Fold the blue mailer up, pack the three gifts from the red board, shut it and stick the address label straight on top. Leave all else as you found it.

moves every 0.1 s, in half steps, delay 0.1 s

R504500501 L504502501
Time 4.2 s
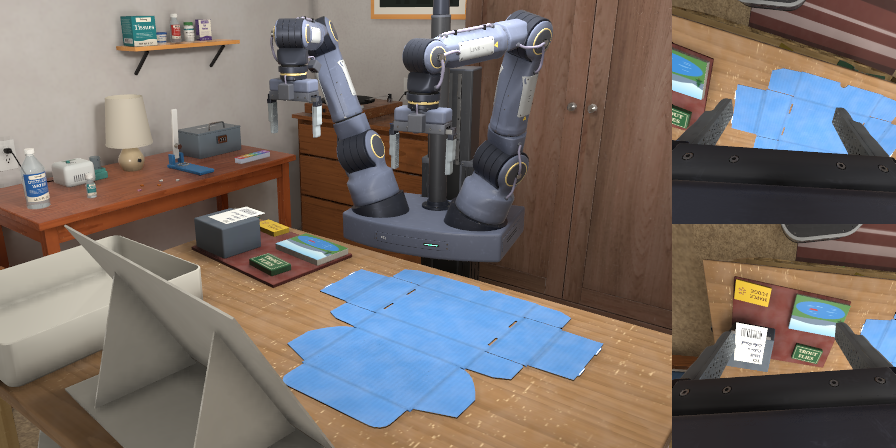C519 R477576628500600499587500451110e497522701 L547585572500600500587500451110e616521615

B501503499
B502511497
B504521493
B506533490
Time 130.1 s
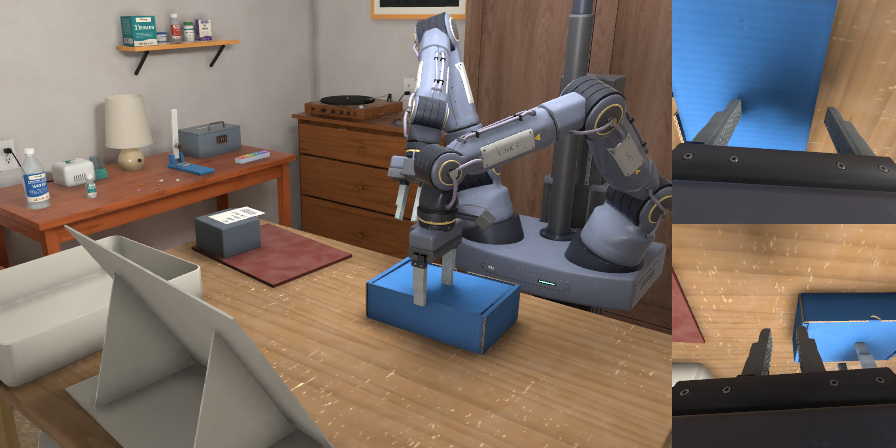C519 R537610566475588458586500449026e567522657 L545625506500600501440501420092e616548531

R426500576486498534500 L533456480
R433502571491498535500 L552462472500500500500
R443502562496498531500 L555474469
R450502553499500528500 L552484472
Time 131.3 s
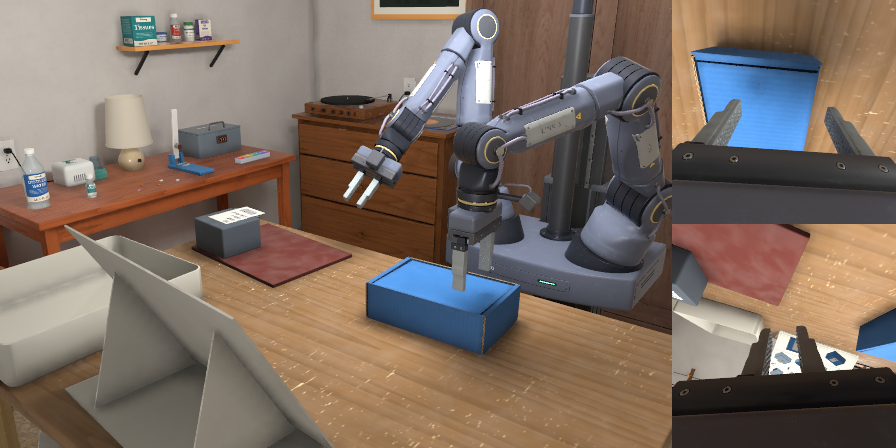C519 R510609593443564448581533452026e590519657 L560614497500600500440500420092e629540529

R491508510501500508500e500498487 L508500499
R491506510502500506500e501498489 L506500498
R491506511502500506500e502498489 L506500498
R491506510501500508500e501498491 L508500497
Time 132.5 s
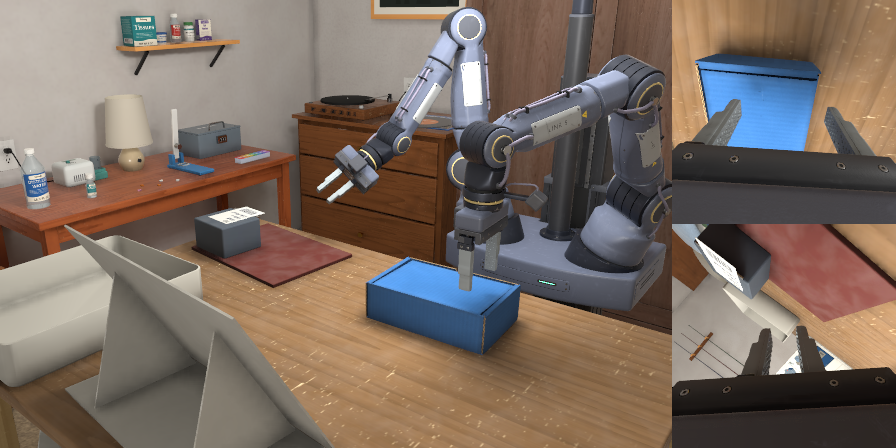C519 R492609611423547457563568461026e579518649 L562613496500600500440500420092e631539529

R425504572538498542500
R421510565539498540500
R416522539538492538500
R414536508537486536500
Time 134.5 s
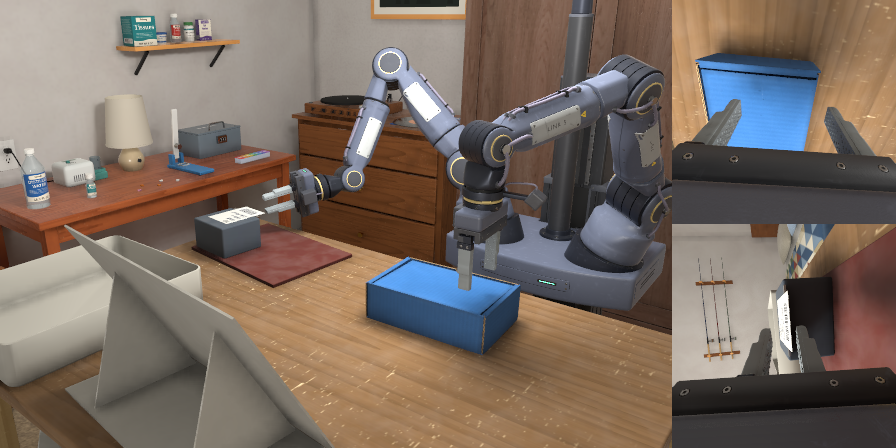C519 R456619624409517461513598512026e539544675 L562613496500600500440500420092e631539529

R473506488 L504500499500500500460
R478502491 L504500499500500500460
R485500494 L504502499500500500460
R492498496 L503502501500500500460
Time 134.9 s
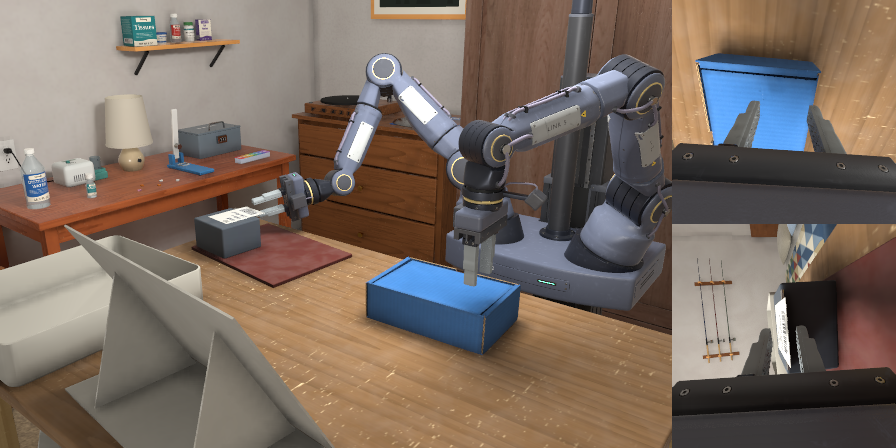C519 R450621622409517461513598512026e535548675 L562613496500600500440501420052e631539529

L503502501500500500460
L503502501501500502464
hold
hold
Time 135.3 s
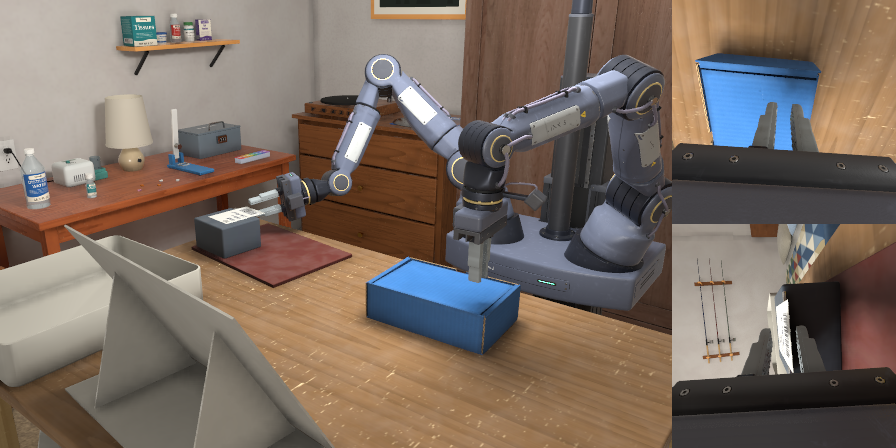C519 R449621621409516461513598512026e535548675 L562613496500600501440501420012e631539529

hold
hold
R504500501500500500474
hold
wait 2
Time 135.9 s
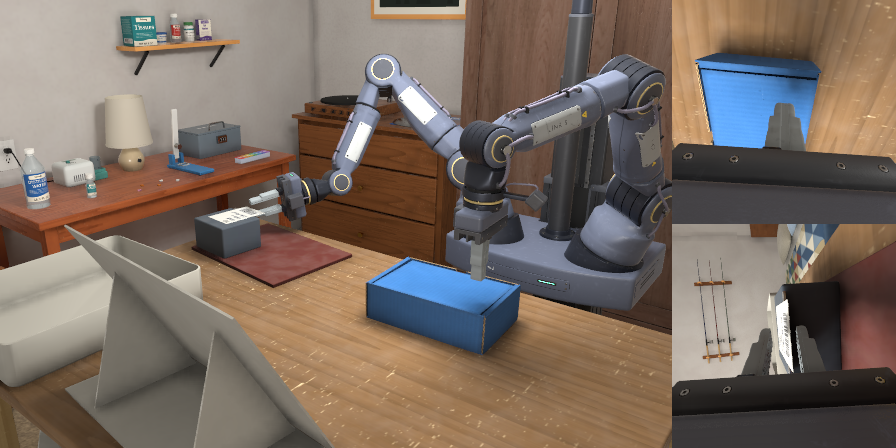C519 R449621621409517461513598512025e535548675 L562613496500600501440500420000e631539529

hold
hold
R506490500502500499500
R515468501504500494500
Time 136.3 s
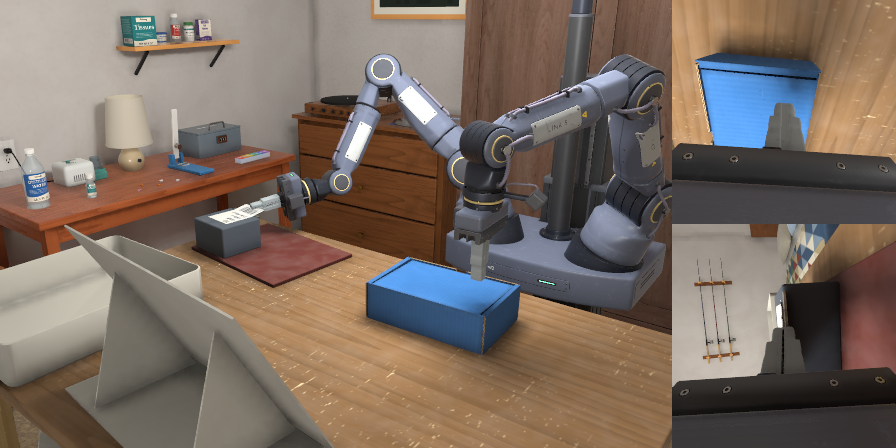C519 R449621621409517461513598512000e535548675 L562613496500600501440500420000e631539529

R533448491509500490500
R554436473514500487500
R572438450514498487500
R579448435511496488500
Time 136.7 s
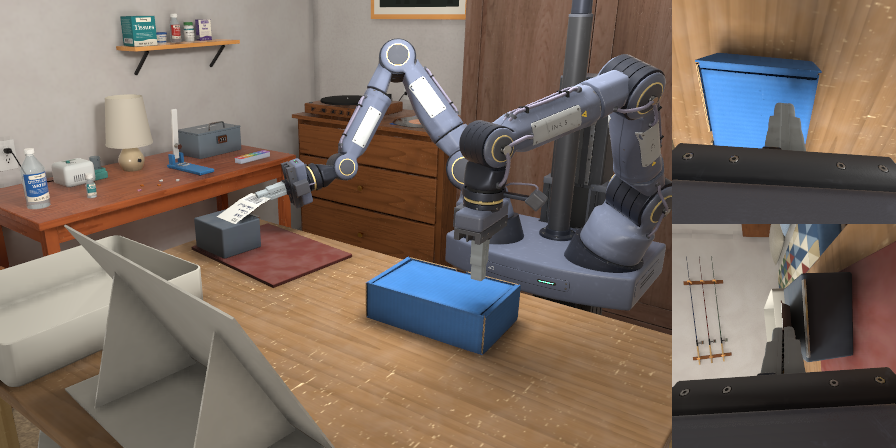C519 R455612619411525463519597518000e546536668 L562613496500600501440500420000e631539529

R577468428506494492500
R577486417503492497500
R574498414502490499500
R574502412500488500500
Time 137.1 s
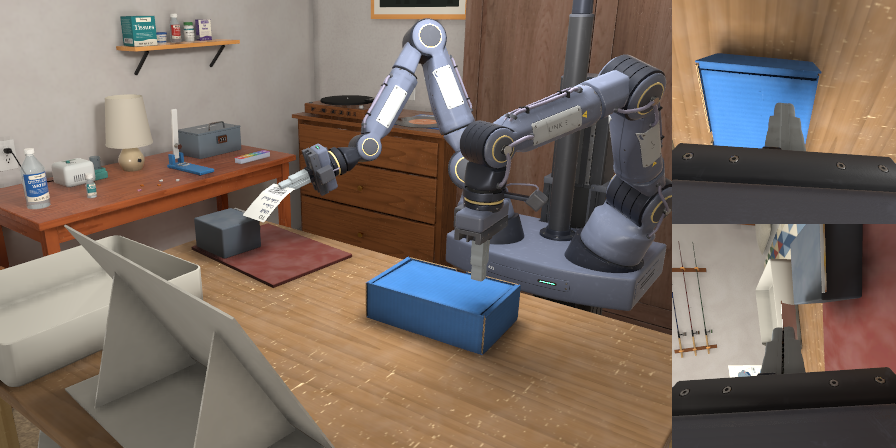C519 R471604604414532461524594524000e559525659 L562613496500600501440500420000e631539529

R576502411500488500500
R577502410500488500500e482506498
R578502412500490500500e473512494
R581502416498492501500
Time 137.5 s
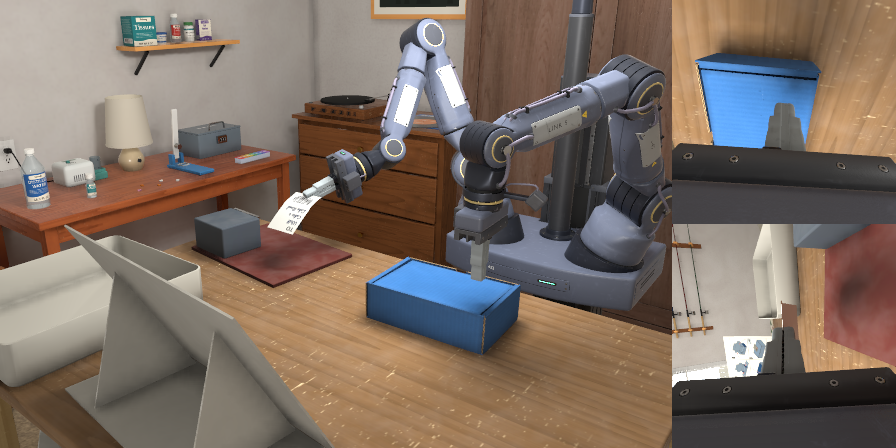C519 R486604586417532454522594527000e557526658 L562613496500600501440500420000e631539529

R584500417498494501500
R585502421500496500500
R586504422e437528443
R585504427e437532426
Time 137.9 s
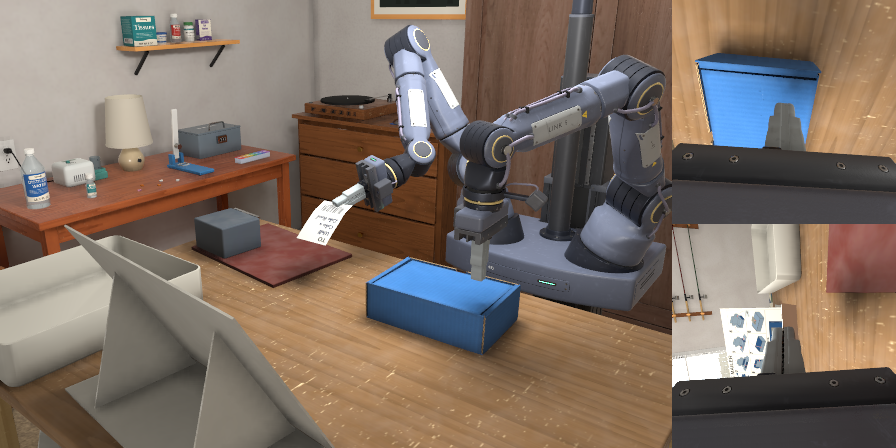C519 R503604568419532450521594527000e546530652 L562613496500600501440500420000e631539529

R586502429e448532410
R589502428e462532395
R589502428e477532388
R588502428e493530384
